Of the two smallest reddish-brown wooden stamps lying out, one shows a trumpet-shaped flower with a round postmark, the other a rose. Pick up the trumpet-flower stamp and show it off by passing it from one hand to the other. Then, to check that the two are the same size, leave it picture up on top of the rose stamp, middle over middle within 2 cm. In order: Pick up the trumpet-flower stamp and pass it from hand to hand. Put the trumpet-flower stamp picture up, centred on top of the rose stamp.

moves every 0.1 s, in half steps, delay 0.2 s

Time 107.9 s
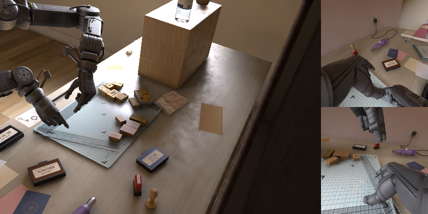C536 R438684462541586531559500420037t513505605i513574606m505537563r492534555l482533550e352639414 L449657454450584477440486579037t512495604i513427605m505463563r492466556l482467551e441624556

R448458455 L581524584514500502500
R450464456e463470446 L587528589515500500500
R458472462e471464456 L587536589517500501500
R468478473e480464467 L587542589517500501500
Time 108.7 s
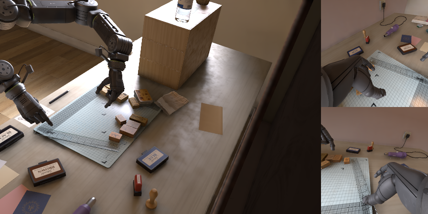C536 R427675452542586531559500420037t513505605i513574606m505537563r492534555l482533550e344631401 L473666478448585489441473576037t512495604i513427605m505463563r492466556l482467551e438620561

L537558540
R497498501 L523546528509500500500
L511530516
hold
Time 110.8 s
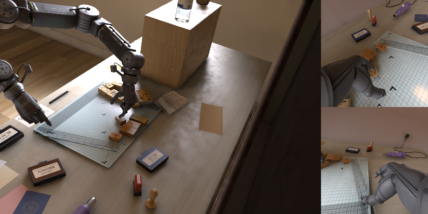C536 R427675452541586531559500420037t513505605i513574606m505537563r492534555l482533550e344630401 L483685489448586498441466573037t512495604i513428605m505463563r492466556l482467551e440626558

L425502473
L421498471
L419496470i500501500
L417498470
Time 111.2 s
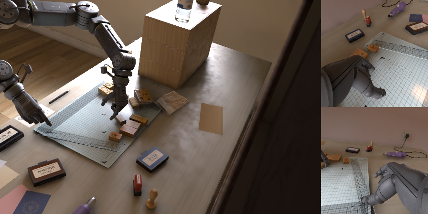C536 R427675451541586531559500420037t513505605i513574606m505537563r492534555l482533550e344630401 L474686485448586498441466573038t512495604i513425606m505463563r492466556l482467551e439623560

L417498470
L417498470
L417498470
L417498470
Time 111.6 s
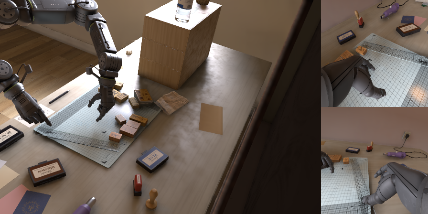C536 R427675451541586531559500420037t513505605i513574606m505537563r492534555l482533550e344630401 L462686480448586498441466573037t512495604i513426606m505463563r492466556l482467551e438620563

L417498470
L417498470
L420498469
L425498471
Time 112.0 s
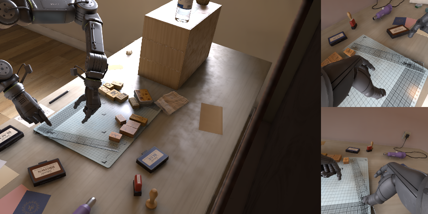C536 R427675451541586531559500420037t513505605i513574606m505537563r492534555l482533550e344630401 L449686475448586498441466573037t512495604i513426606m505463563r492466556l482467551e437620563

L434498475
L451498482
R499498502 L464496486
R509502510 L480478491
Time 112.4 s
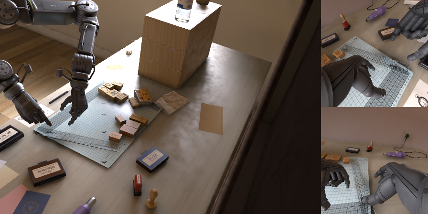C536 R427675451541586531559500420037t513505605i513574606m505537563r492534555l482533550e344630401 L438686471448585498441466573037t512495604i513426606m505463563r492466556l482467551e438622562

R521506522 L493456490
R538516539 L509428480491500500500
R550526549 L525406468483500499500
R550536549e540538562 L540398450475500498500
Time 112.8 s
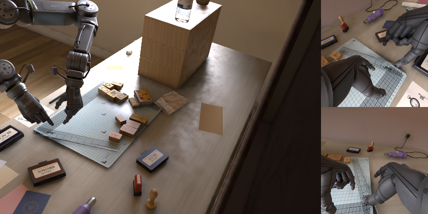C536 R429675453541586531559500420037t513505605i513574606m505537563r492534555l482533550e345631402 L435682469448585498441466573037t512495604i513426606m505463563r492466556l482467551e438623561

R542542543e528552556 L551400440471500496500
R526540529e514550541 L550412437473500497500
R516534518 L546424442475500498500e515518472
R507522510 L536440455481500498500
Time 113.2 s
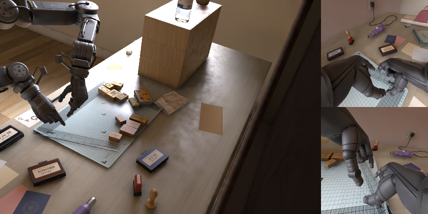C536 R437681461541586531560500420037t513505605i513574606m505537563r492534555l482533550e351635411 L442668461449585488441476577037t512495604i513426606m505463563r492466556l482467551e439622560

L525454468486500498500
L514472482
L506484492494500499500
L500492496
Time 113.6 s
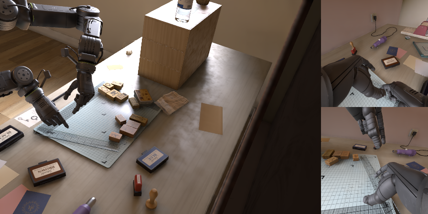C536 R438685462541586531559500420037t513505605i513574606m505537563r492534555l482533550e352640415 L448658454450584479441484579037t512495604i513426606m505463563r492466556l482467551e441625556

hold
hold
hold
R490486493 L511502514503500499500
R482474487 L527506532506500501500
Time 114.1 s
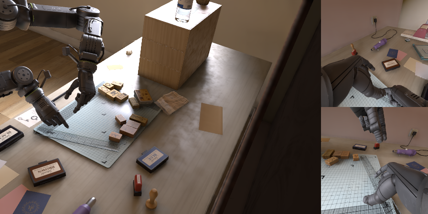C536 R438685462541586531559500420037t513505605i513574606m505537563r492534555l482533550e352640415 L449657453450584477441486579037t512495604i513426606m505463563r492466556l482467551e441625555

R467462472 L552512556511500500500
R454456460 L570516573513500501500
R449458453 L583522585515500500500
R450464456e463466446 L589528590515500500500
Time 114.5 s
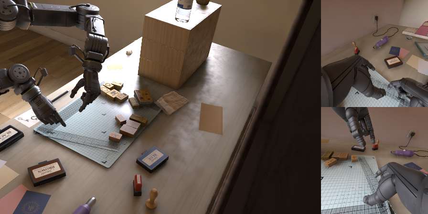C536 R436681460541586531559500419037t513505605i513574606m505537563r492534555l482533550e351638412 L454659458450584480441483579037t512495604i513426606m505463563r492466556l482467551e441623557

R457472463e471462456 L588534592515500500500
R468480473e478462466 L588540592515500500500
R480486482e488474482 L585550588517500501500
Re495484491 L581558584517498501500
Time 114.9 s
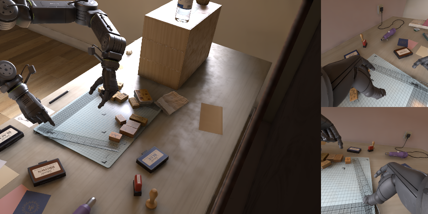C536 R429676453542586531559500419037t513505605i513574606m505537563r492534555l482533550e346634403 L468663472449585487441476577037t512495604i513426606m505463563r492466556l482467551e439620561

L569564572517498501500
L555564558515500500500
L537556540
L524546526509500500500
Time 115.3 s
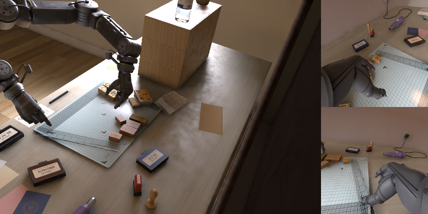C536 R427675451541586531559500420037t513505605i513574606m505537563r492534555l482533550e344630401 L480672485448585494441469574037t512495604i513426606m505463563r492466556l482467551e439621561

L511530516
hold
hold
hold
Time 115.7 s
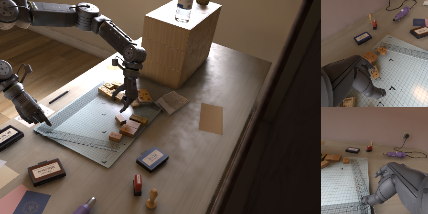C536 R427675451541586531559500420037t513505605i513574606m505537563r492534555l482533550e344630401 L484679490447585497441466573037t512495604i513426606m505463563r492466556l482467551e440624559

hold
L498506499
L498516499
L498524499
L498526499
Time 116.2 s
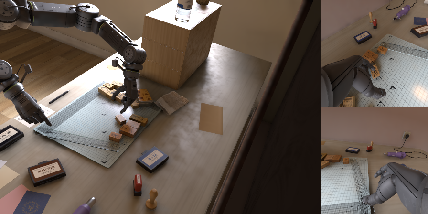C536 R427675451541586531559500420037t513505605i513574606m505537563r492534555l482533550e344630401 L485680490448585498441466573037t512495604i513426606m505463563r492466556l482467551e440624558

L498524499
L497520501
hold
L496504500
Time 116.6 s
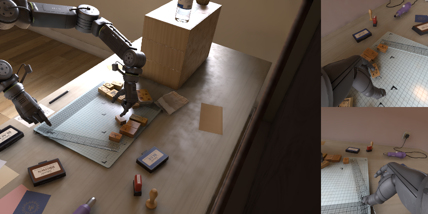C536 R427675451541586531559500420037t513505605i513574606m505537563r492534555l482533550e344630401 L485685490448585498441466573037t512495604i513426606m505463563r492466556l482467551e440626558

L488504497
L479504493500500500500
L464504488
L448502483i500498499
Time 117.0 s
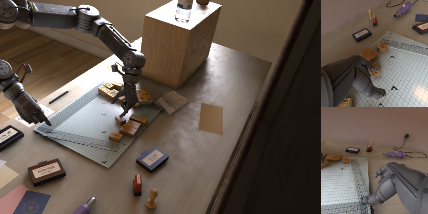C536 R427674451541586531559500420037t513505605i513574606m505537563r492534555l482533550e344630401 L484685490448585497441466573037t512495604i513427606m505463563r492466556l482467551e440626558

L434502477
L425502473
L421500471
L417498470
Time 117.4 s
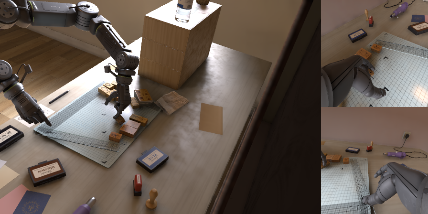C536 R427675451541586531559500420037t513505605i513574606m505537563r492534555l482533550e344630401 L477686487448586497441466573037t512495604i513426605m505463563r492466556l482467551e439624560

L417498470i500501501
L417496470
L417498470
L417498470
